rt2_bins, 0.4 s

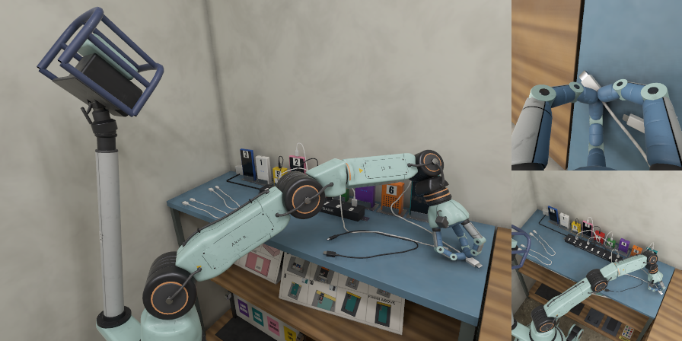R 489 -526 8, -20 -52 -83, 34 76 -55, 3, tips 0 -7 131, 10 4 131, -9 4 132. Base. Camera -294 -567 527, 69 64 -34, 65 -75 -11

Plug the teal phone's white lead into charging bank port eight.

0 119 137 148 128 128 128 255 128 128 128 128 128 128 128 128 128 128 128 128
